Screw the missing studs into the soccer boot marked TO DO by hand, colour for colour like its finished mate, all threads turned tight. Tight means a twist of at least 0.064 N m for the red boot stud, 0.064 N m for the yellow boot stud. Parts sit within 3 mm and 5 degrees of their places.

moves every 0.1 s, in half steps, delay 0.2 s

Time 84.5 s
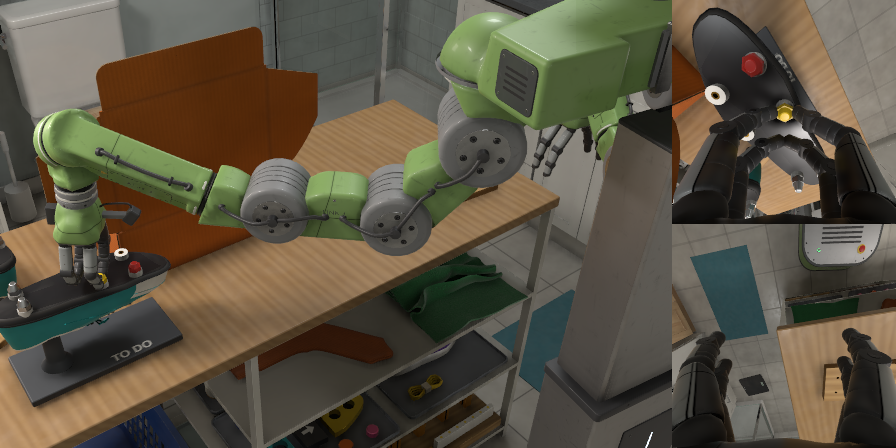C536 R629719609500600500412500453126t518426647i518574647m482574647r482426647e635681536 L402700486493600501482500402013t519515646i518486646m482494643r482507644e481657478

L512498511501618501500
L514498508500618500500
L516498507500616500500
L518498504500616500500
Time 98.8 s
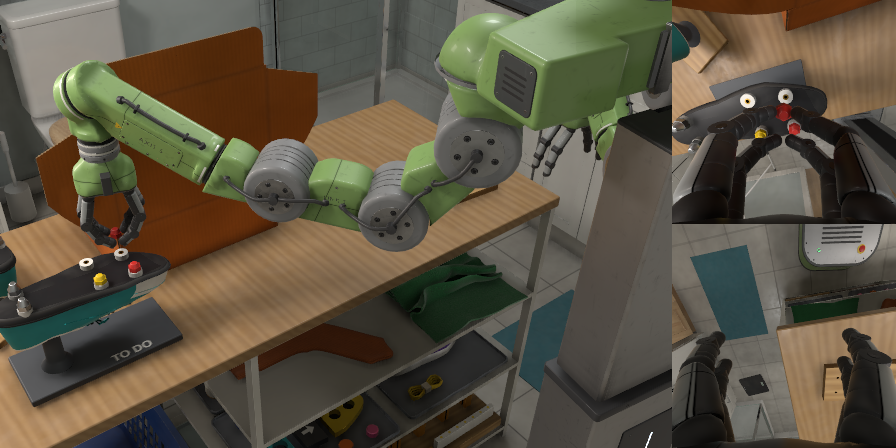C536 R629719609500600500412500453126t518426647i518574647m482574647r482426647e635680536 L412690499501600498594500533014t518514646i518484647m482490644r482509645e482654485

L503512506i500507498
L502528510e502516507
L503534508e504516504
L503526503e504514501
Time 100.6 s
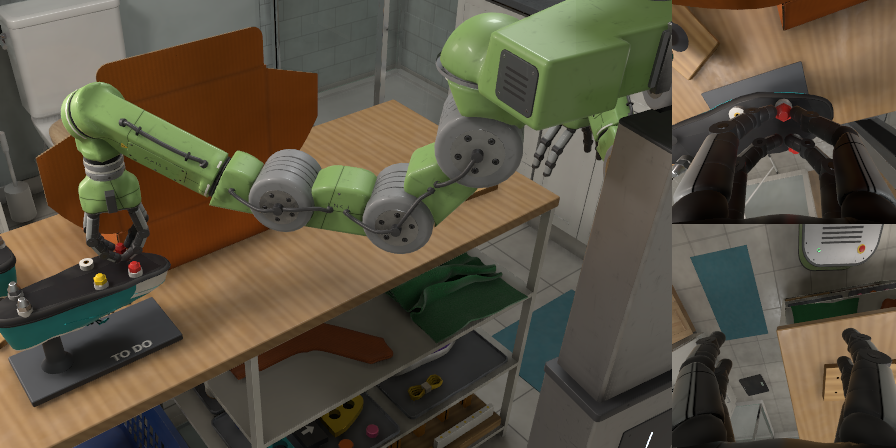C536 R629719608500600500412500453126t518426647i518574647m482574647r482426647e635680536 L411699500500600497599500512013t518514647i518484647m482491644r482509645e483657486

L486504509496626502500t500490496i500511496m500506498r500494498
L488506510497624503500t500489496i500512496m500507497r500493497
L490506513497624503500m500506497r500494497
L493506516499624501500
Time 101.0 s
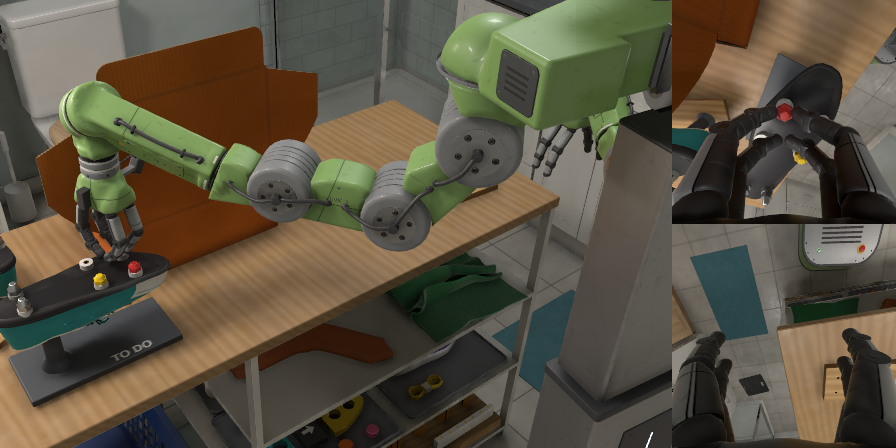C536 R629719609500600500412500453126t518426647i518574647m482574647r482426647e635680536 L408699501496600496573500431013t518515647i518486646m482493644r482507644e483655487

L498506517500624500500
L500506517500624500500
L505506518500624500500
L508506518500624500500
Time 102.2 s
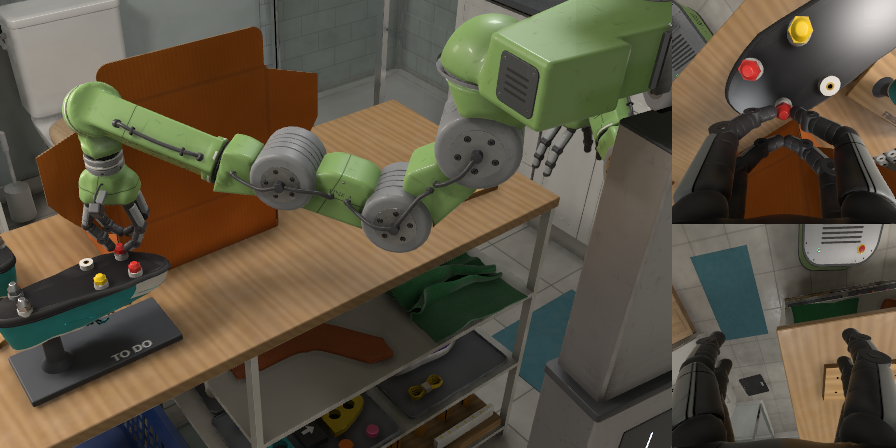C536 R629719609500600500412500453126t518426647i518574647m482574647r482426647e635680536 L411699508501600506403500524013t519513646i518485647m482494643r482506643e484650487

L517504488501624499500t500493497m500502499r500498499e500502500
L514506485501626499500i500511496e500500500
L509506484501626499500e499500501
L507504484499616499500t500495498i500508497m500501499r500499499e499498501
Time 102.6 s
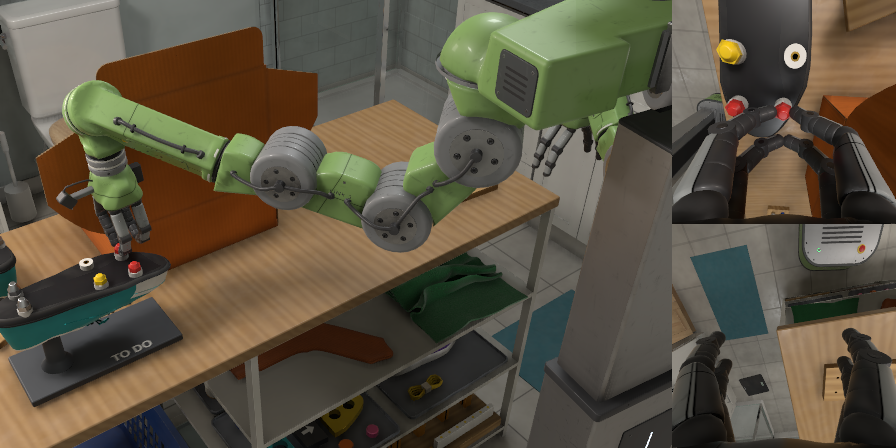C536 R629719609500600500412500453126t518426647i518574647m482574647r482426647e635680536 L414699506506600503457500590013t519513646i518484647m482493644r482507644e485650487

L504502490499576499500t500498500i500503500m500501500r500499500
Lt500501500i500500501m500499500r500501500
L503498500501496499500t500501500i500499500m500499500r500501500
L504494501501474499500t500502500i500499500m500498500r500502500
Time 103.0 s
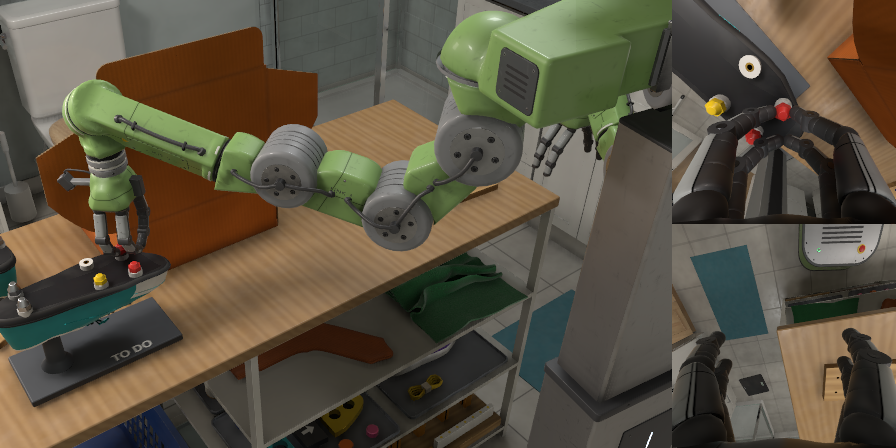C536 R629719609500600500412500453126t518426647i518574647m482574647r482426647e635680536 L415699504506600498522500598014t519513646i518483647m482493644r482507644e485649487

L503492508500436500500t500503500i500498499m500497500r500503500
L502492513500402500500t500505500i500496500m500493501r500507501
L499494516500384500500i500497500m500492502r500508502
L496496513500380500500i500499500m500492502r500508502e493522502
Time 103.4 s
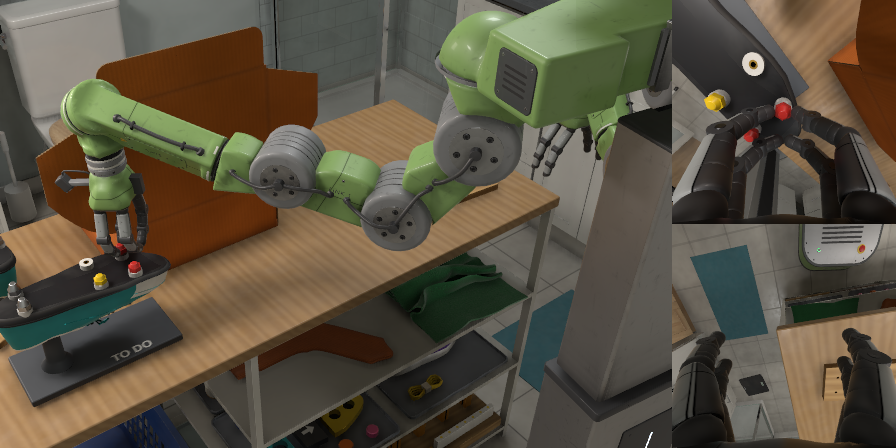C536 R629719609500600500412500453126t518426647i518574647m482574647r482426647e635680536 L415698505507600501490500600019t519516646i518481647m482491644r482509644e484651487

L493498513500380500500m500494502r500506502e494518500
L490498510500380500500m500496501r500504501
L487496507500380500500
L486496503500380500500
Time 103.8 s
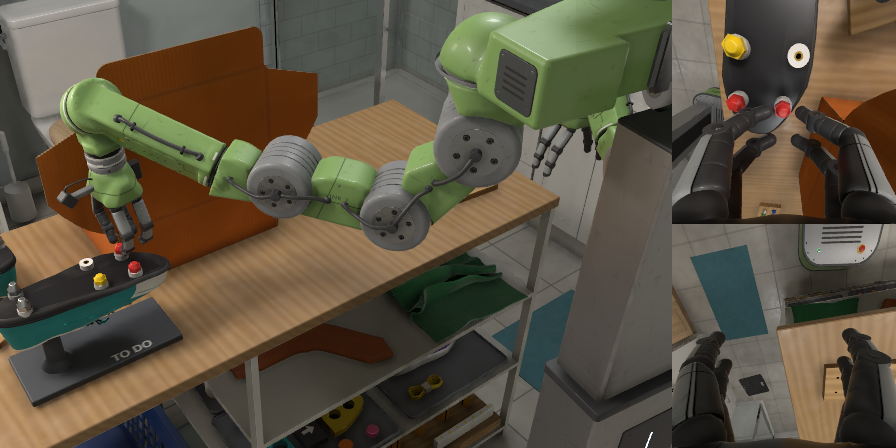C536 R629719608500600500412500453126t518426647i518574647m482574647r482426647e635680536 L413698508504600506419500558024t519520646i518479647m482482646r482518646e483656487

L487498499500380500500r500501500e496520499
L487498496500380500500
L488498492500380500500
L488498489499380501500
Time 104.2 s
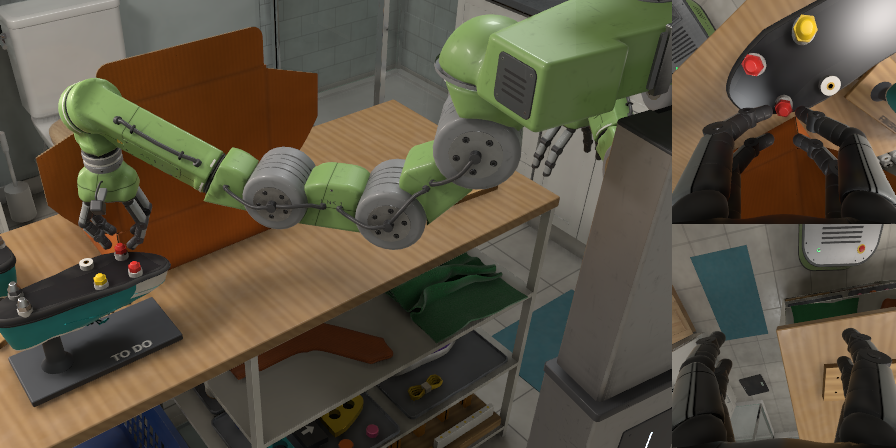C536 R629719609500600500412500453126t518426647i518574647m482574647r482426647e635680536 L409698509499600507403500476024t519520646i518479647m482481646r482519646e481660487

L491498486499380501500
L495498485500380500500
L500498483501380501500
L501496482500382500500
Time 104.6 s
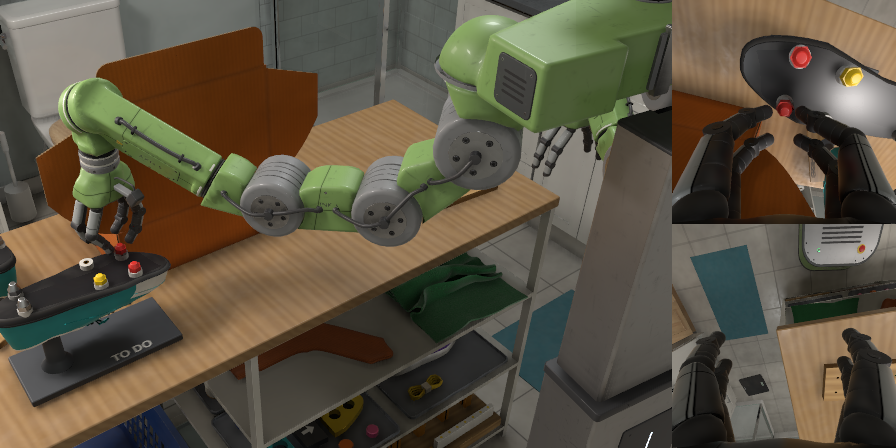C536 R629719609500600500412500453126t518426647i518574647m482574647r482426647e635680536 L406698507494600503455500411024t519520646i518479647m482481646r482520646e480664488

L505498483500382500500
L508496483500380500500
L514498485500380500500
L515498487500380500500
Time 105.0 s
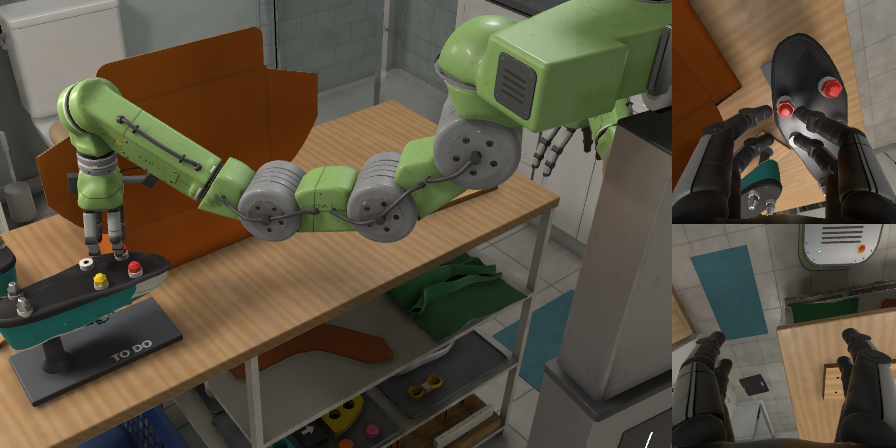C536 R629719609500600500412500453126t518426647i518574647m482574647r482426647e635680536 L406698503494600498538500407024t519520646i518479647m482481646r482520646e479666488

L517498491500382500500
L518498492500382500500
L520500497500380500500
L520504499500386500500t500498500i500504499m500502500r500498500
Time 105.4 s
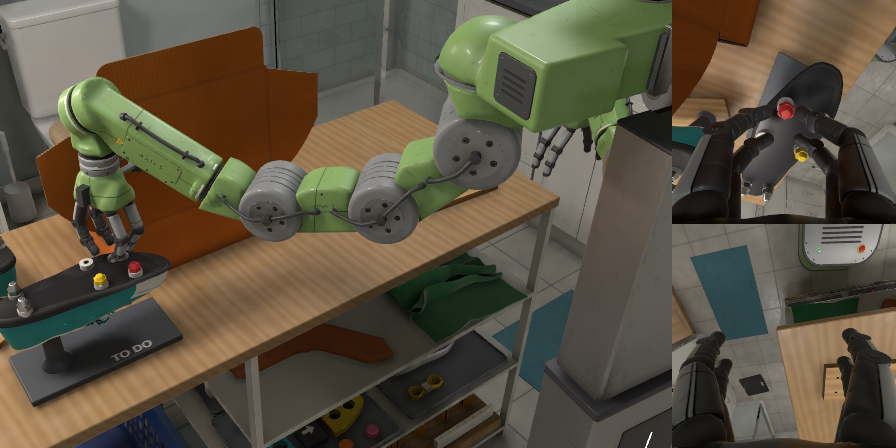C536 R629719609500600500412500453126t518426647i518574647m482574647r482426647e635680536 L409698501498600494595500468024t519520646i518479647m482481646r482520646e480664488

L514508500500428500500t500496500i500506499m500504500r500496500
L508508500500472500500t500496500r500496500
Lt500496500i500505500m500504500r500496500
Lt500499500i500501500m500501500r500499500e508462500
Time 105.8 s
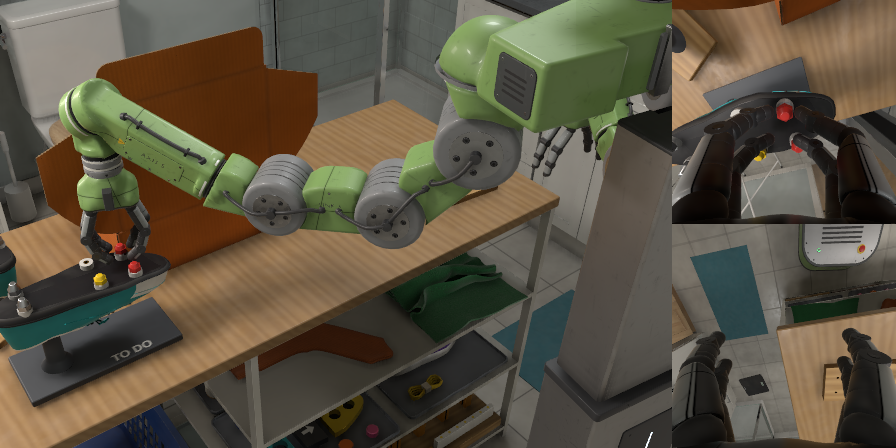C536 R629719609500600500412500453126t518426647i518574647m482574647r482426647e635680536 L412699500502600494595500531018t519517646i518483646m482483646r482518646e481663487

Lt500497498i500505498m500505498r500495498e507462498
Lt500493497i500510496m500509496r500491496e507462498
Lt500492497i500513495m500511496r500489496
Lm500508497r500492497
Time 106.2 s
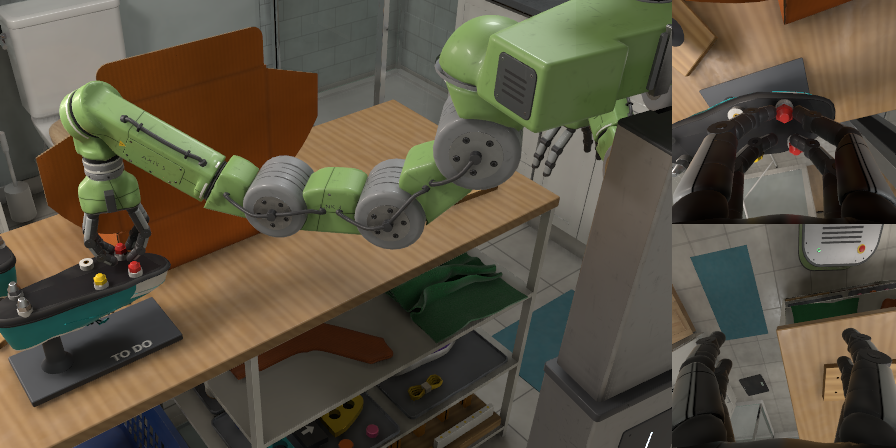C536 R629719609500600500412500453126t518426647i518574647m482574647r482426647e635680536 L412700500502600494595500532015t519515646i518485646m482488645r482512645e481663487

L501496499500508500500t500492497m500505498r500495498
L497498497500548500500t500491497
L490498499500594500500
L486498500500618500500
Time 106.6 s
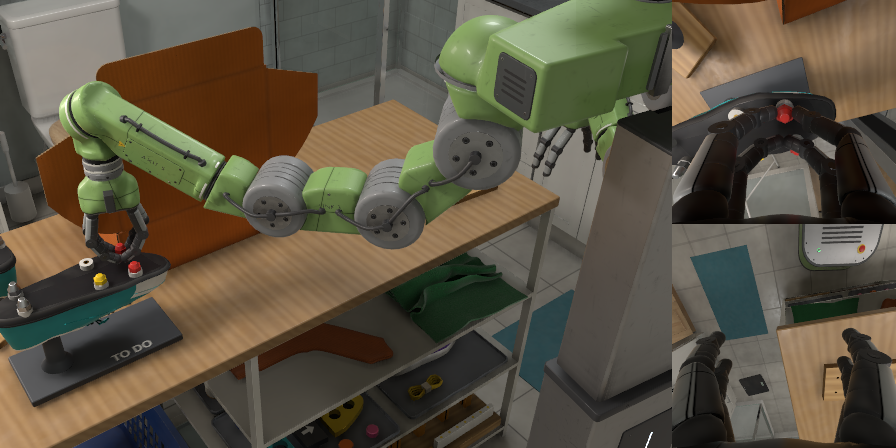C536 R629719609500600500412500453126t518426647i518574647m482574647r482426647e635680536 L411700500501600493598500519014t519515646i518486646m482494643r482507643e481663487

L486498503500622500500
L487498507500622500500
L489498509501622501500
L490498513501622501500
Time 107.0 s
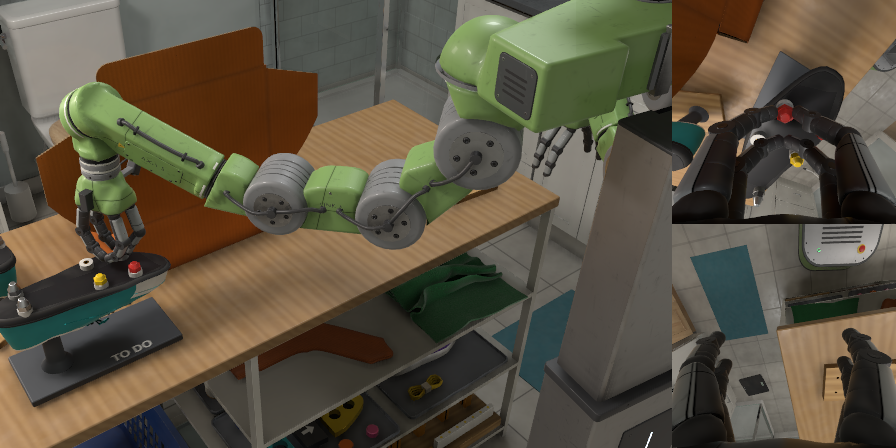C536 R629719609500600500412500453126t518426647i518574647m482574647r482426647e635680536 L408700501496600494579499438014t519515646i518486646m482494643r482507643e481661487

L495496514501622501500
L498498517500622500500
L500498517500622500500
L506496517501622501500
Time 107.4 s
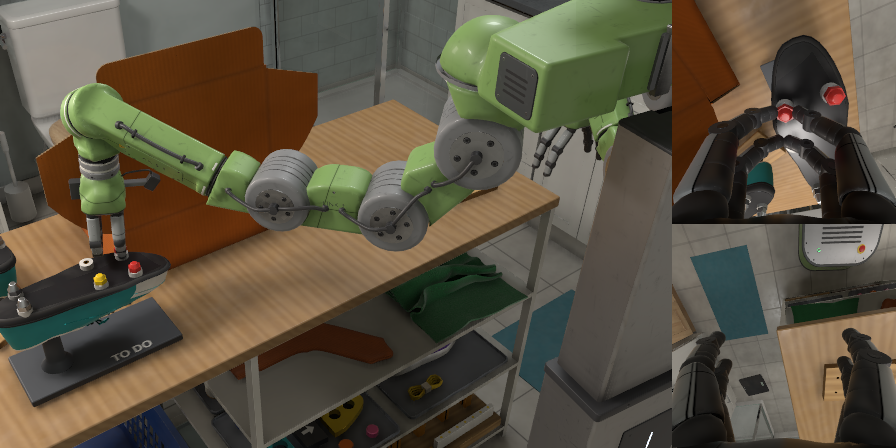C536 R629719608500600500412500453126t518426647i518574647m482574647r482426647e635680536 L406700504494600500503500400014t519515646i518486646m482494643r482507643e482659487

L509498517501622501500
L512498514501622501500
L514498511500622500500
L517498508500622500500
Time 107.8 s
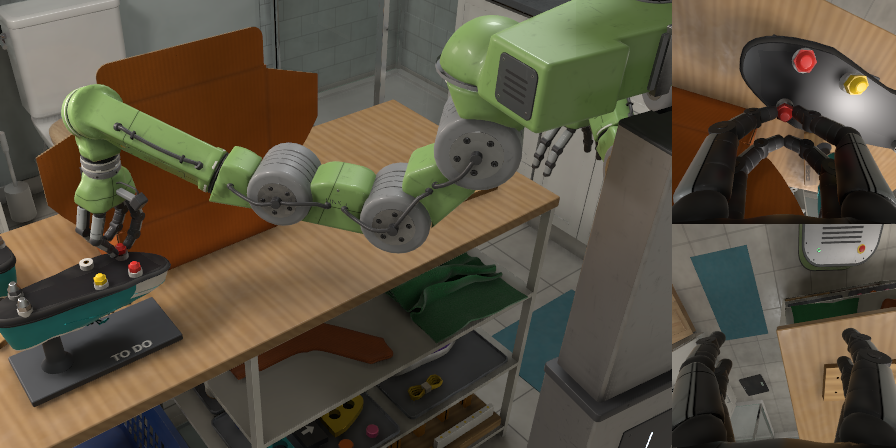C536 R629718608500600500412500453126t518426647i518574647m482574647r482426647e635680536 L408700508496600505425500434013t519515646i518486646m482494643r482507643e483656487

L519498507500622500500
L520498502501622499500
L518496498501624499500e500482500
L520496494500622500500e500496500
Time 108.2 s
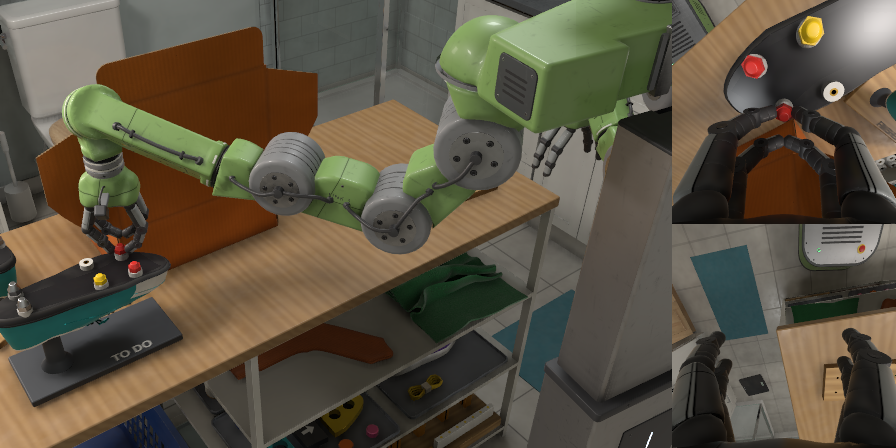C536 R629719608500600500412500453126t518426647i518574647m482574647r482426647e635680536 L411700508501600507401500515013t519514646i518485646m482494643r482507643e484651487

L517498491500622500500e501500501
L515498490500622500500t499493497i501514495e499498501
L514496485501624499500e499498501
L509498484501624499500e499498501
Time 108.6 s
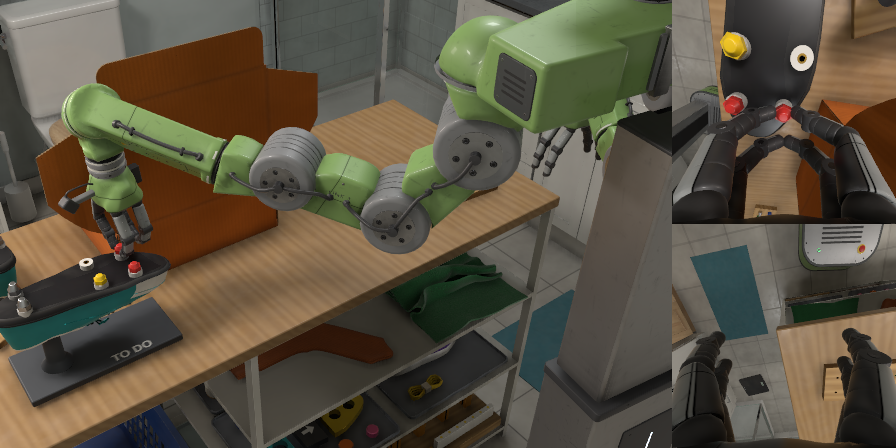C536 R629719609500600500412500453126t518426647i518574647m482574647r482426647e635680536 L414700507506600503448500585014t519514646i518484646m482494643r482507643e484650487

L505498483500614500500t500495498i501511496m500503499r500497499e499496501
L504496490500572500500t500498499i500504499m500501500r500499500e500496500
L504494496t501500500i500499500m500499500r500501500
L504490501500494500500t500501500i500498500m500499500r500501500
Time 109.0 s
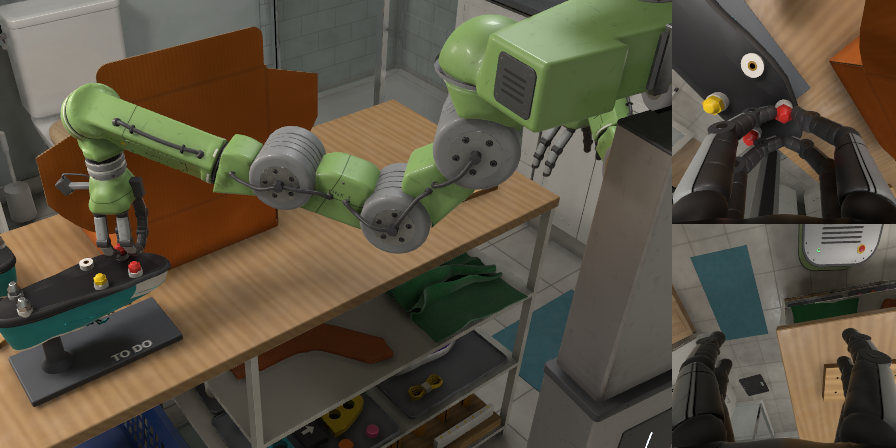C536 R629719608500600500412500453126t518426647i518574647m482574647r482426647e635680536 L414700504507600499520500598014t518515646i518484646m482493643r482507643e485649487

L504488504500474500500t500502500i500498500m500498500r500502500
L503488508500436500500t500502500i500498500m500497500r500503500
L502490513500402500500t500503500i500497500m500497500r500503500
L498494514500382500500i500498500m500494501r500506501
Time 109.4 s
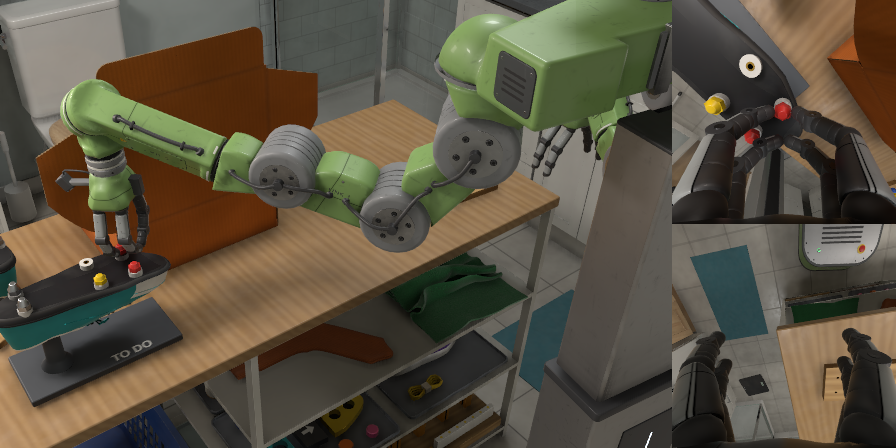C536 R629719609500600500412500453126t518426647i518574647m482574647r482426647e635680536 L415698505507600500501500600019t519516646i518482647m482492643r482509643e484650487

L495498514500380500500t500502500i500499500m500492502r500507502e494522503
L492498512500380500500t500502500m500492503r500507503e497516500
L490496510500380500500r500506502
L489498506500380500500m500496502r500504502
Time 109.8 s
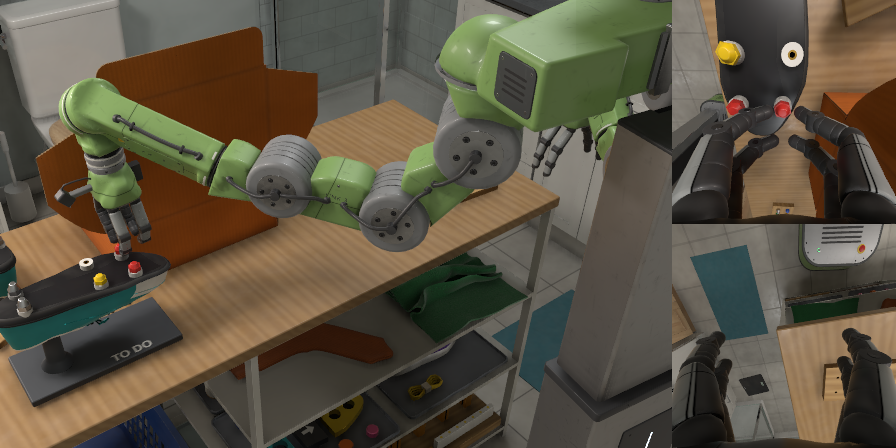C536 R629719609500600500412500453126t518426647i518574647m482574647r482426647e635680536 L413698508505600505425500567023t519519646i518480647m482484645r482516645e483654487

L487498502500380500500
L487498499500380500500
L487498496500378500500
L487498493499380501500
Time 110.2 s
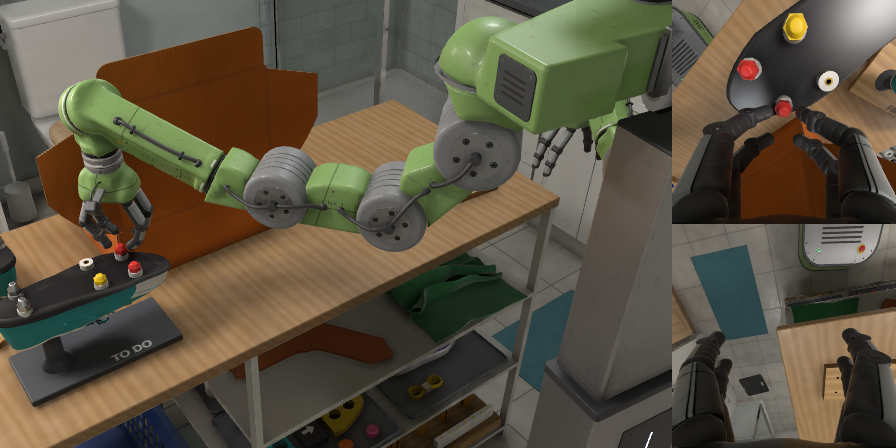C536 R629719609500600500412500453126t518426647i518574647m482574647r482426647e635680536 L410698509499600507401500487024t519520646i518480647m482481647r482520647e481660487

L490498490500380500500
L493496487500380500500
L494498483500380500500
L498498482500380500500e497502503
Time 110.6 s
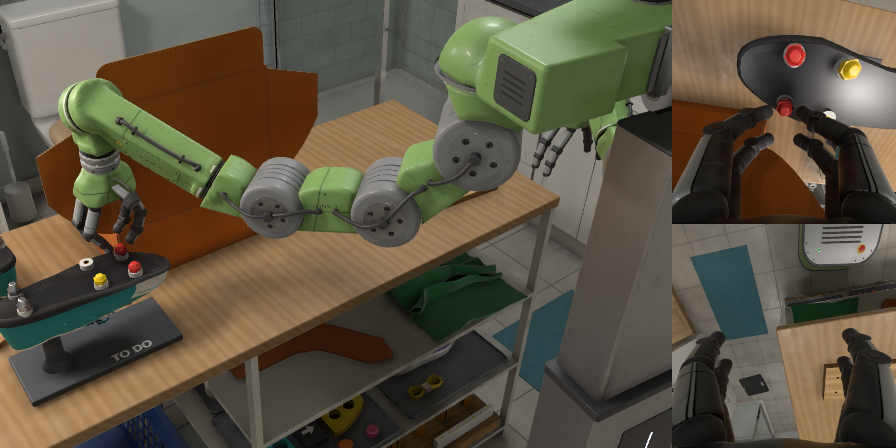C536 R629719609500600500412500453126t518426647i518574647m482574647r482426647e635680536 L407698507494600504446500416024t519520646i518480647m482480647r482520647e480664488

Re499500501 L501498482500380500500e503492500
L507496481500378500500
L511498483500380500500
L514498485500380500500
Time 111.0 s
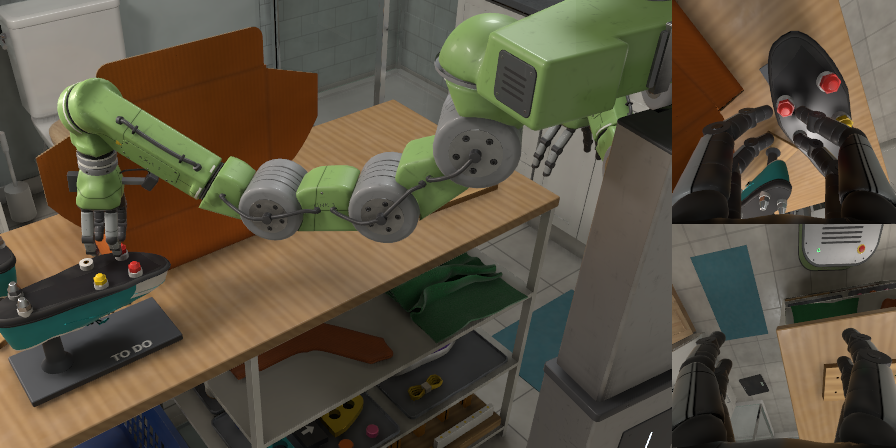C536 R629718609500600500412500453126t518426647i518574647m482574647r482426647e635680536 L406698503493600498529500404024t519520646i518480647m482480647r482520647e480664488

L514498488499380499500
L515498490499380499500
L518498492500380500500
L521500495499380501500
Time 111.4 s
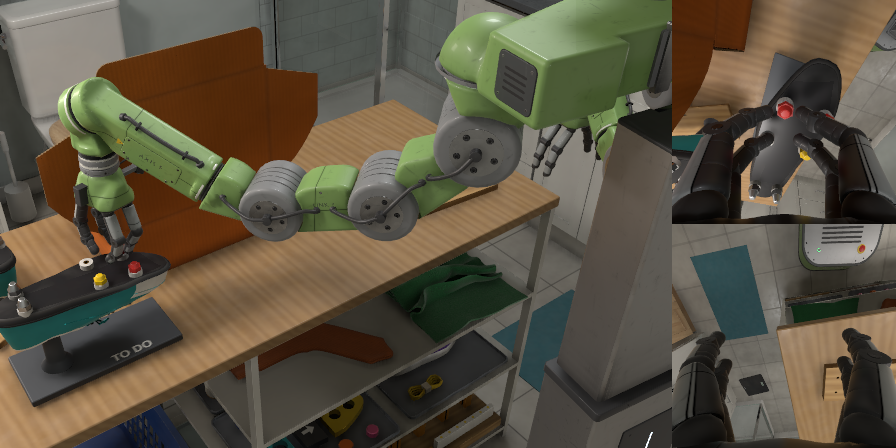C536 R629719609500600500412500453126t518426647i518574647m482574647r482426647e635680536 L408698501498600494591500459024t519520646i518480647m482480647r482520647e480664488

L520504499500388500500t500498500i500503500m500503500r500497500
L514506502500428500500t500496500i500505500m500505500r500495500
L507508498500472500500i500505500m500505500r500495500
Lt500496501i500505500m500505500r500495500
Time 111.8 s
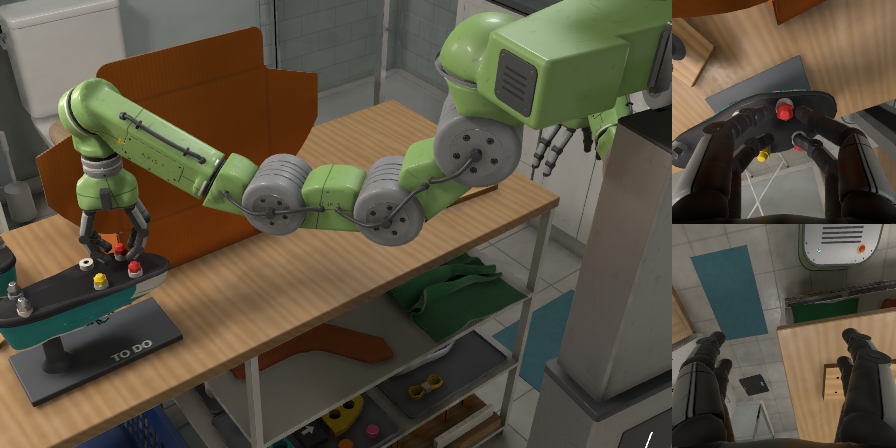C536 R629719609500600500412500453126t518426647i518574647m482574647r482426647e635680536 L412699500502600494595500531021t519518646i518482647m482482647r482518647e481662487

L503500500500500500500t500499500i500502499m500502499r500497499
Lt500496498i500507497m500506497r500493497
Lt500492496i500511495m500510495r500490495
L501498499500508500500i500513495m500511496r500489496
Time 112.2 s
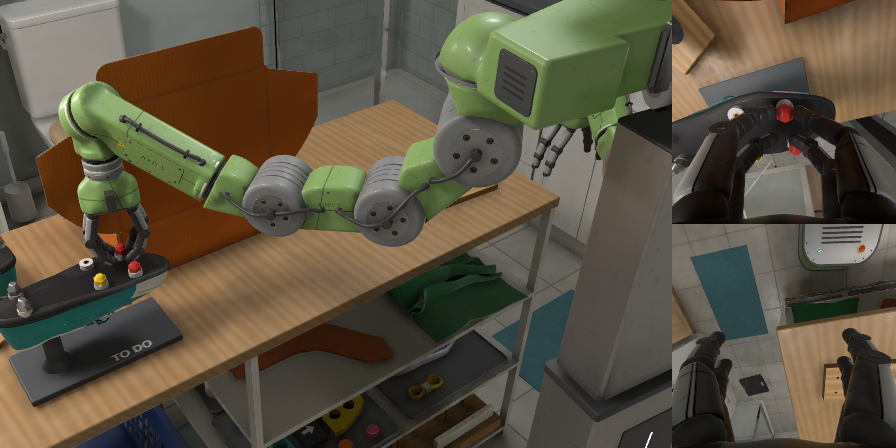C536 R629719609500600500412500453126t518426647i518574647m482574647r482426647e635680536 L412700500503600493594500533016t519516647i518485646m482487646r482512646e481663487

L497496497500550500500t500492497i500513495r500492497
L491496497500594500500
L486496500501618501500
L486496503501622501500t500492497m500505498
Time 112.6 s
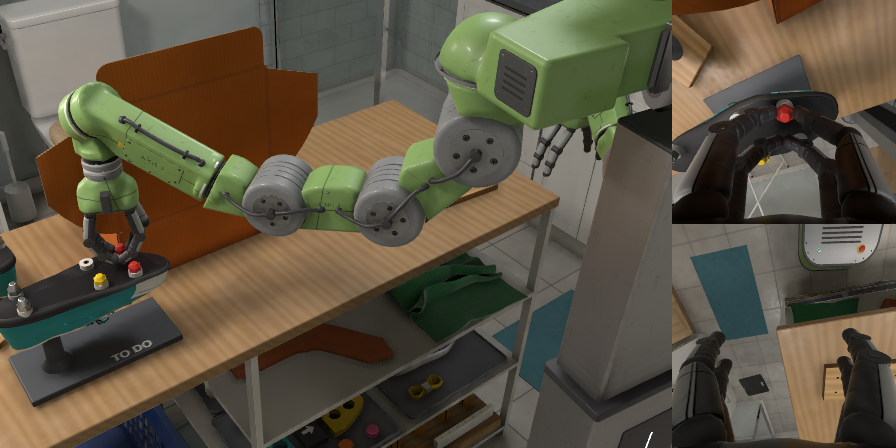C536 R629719609500600500412500453126t518426647i518574647m482574647r482426647e635680536 L410700500501600493600499500014t519515646i518486646m482494644r482506643e481662487

L489496506501622501500
L490498510500622500500
L492498512500622500500
L495496514501622501500
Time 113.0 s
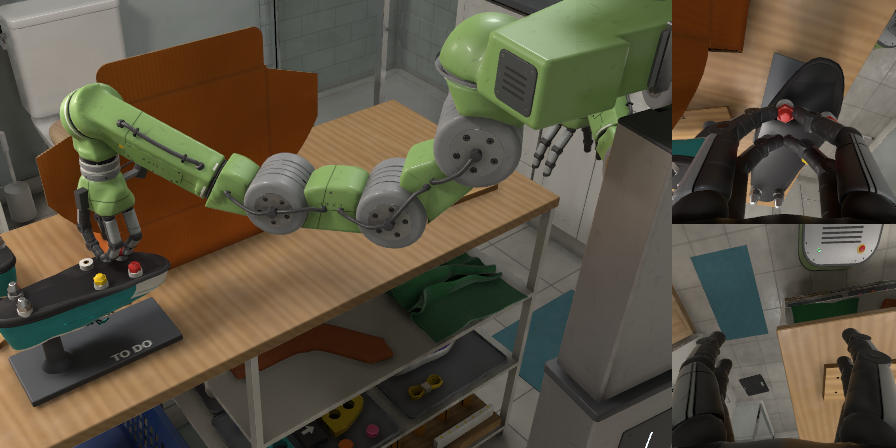C536 R629719609500600500412500453126t518426647i518574647m482574647r482426647e635680536 L407700502495600496564500423014t519516646i518486646m482494644r482506643e482661487

L499496516501622501500
L502498516500622500500
L505498515500622500500
L509496514501622501500
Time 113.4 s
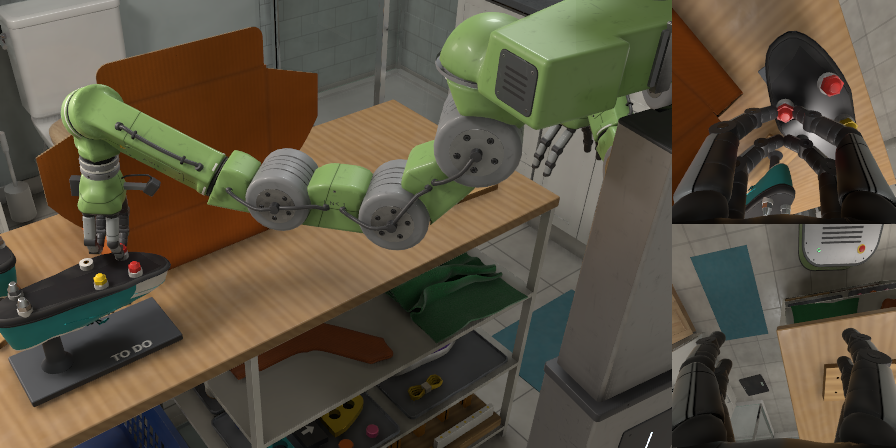C536 R629719609500600500412500453126t518426647i518574647m482574647r482426647e635680536 L406700505494600501482500402014t519516646i518486646m482494644r482506643e483659487

L513496512501624501500
L514496511500622500500
L517496508500622500500
L518496504500624500500
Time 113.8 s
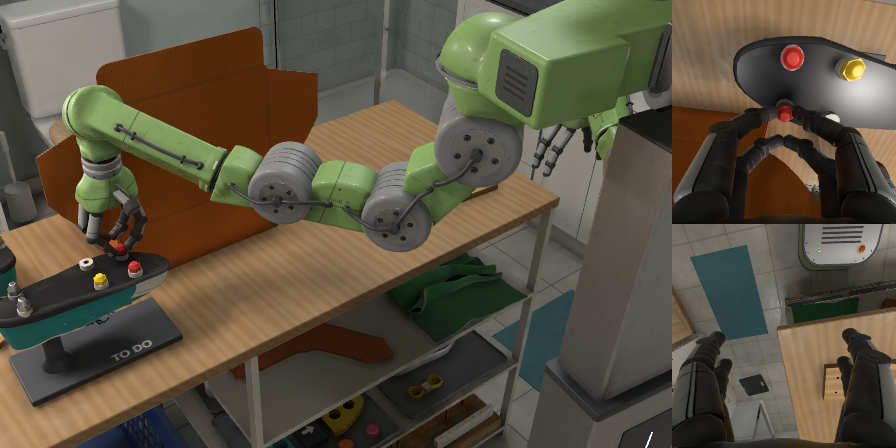C536 R629719608500600500412500453126t518426647i518574647m482574647r482426647e635680536 L408700508497600506413500451014t519515646i518486646m482494644r482506643e484655487

L518496501500624500500
L518496498500622500500e501480501
L517496494500622500500e500492500
L517498491500624500500e499498501
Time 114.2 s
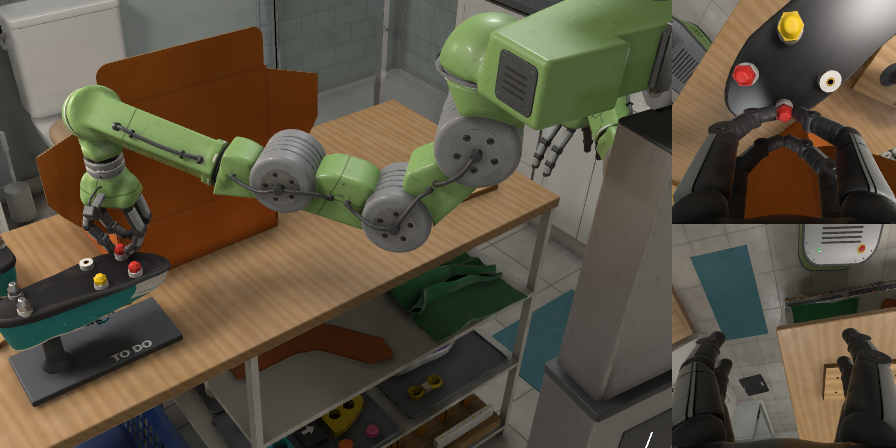C536 R629719608500600500412500453126t518426647i518574647m482574647r482426647e635680536 L412700508502600506407500536014t519514646i518485646m482494644r482506643e485650487

L514496488500622500500e499496501
L511496486500622500500e499498501
L508496483500624500500e497500500
L505496483500614500500t500495498i500510496m500504498r500496498e499498501
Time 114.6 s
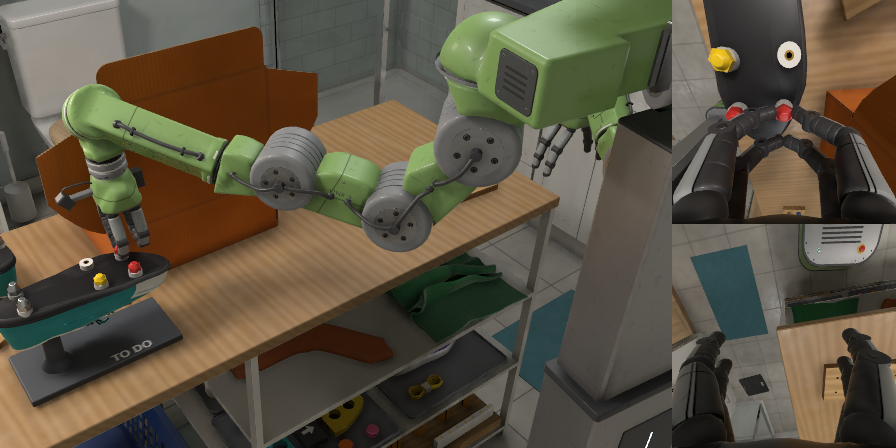C536 R629719608500600500412500453126t518426647i518574647m482574647r482426647e635680536 L414700506506600502468500595014t519514646i518485646m482494644r482506643e485650487

L504496490500572500500t500498499i500503499m500501499r500499499
L504494496t500501500i500499500m500499500r500501500
L504490501500494500500t500501500i500499500r500501500
L503486503500474500500t500502500i500498500m500498500r500502500
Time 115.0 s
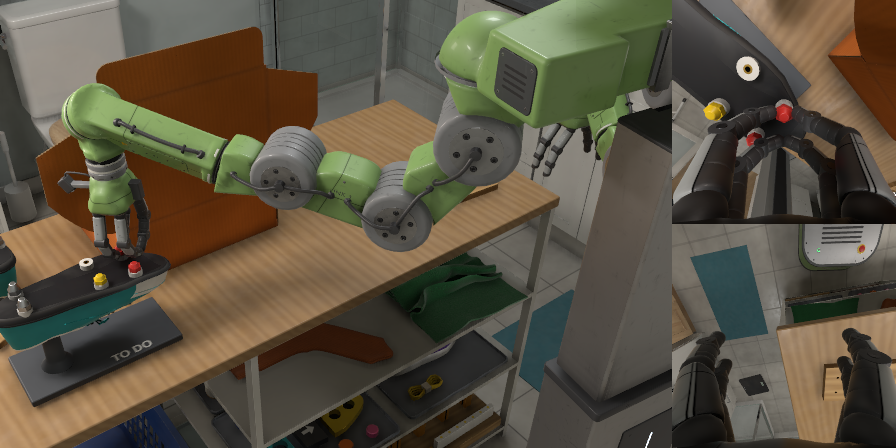C536 R629719609500600500412500453126t518426647i518574647m482574647r482426647e635680536 L415700503507600499522500598016t519515646i518484647m482493643r482507643e485649486

L503486508500436500500t500502500i500498500m500497500r500503500
L502492513500402500500t500503500i500497500m500497500r500503500
L499496516500384500500i500498500m500492502r500508502
L495498514500380500500m500492502r500508502e493522502
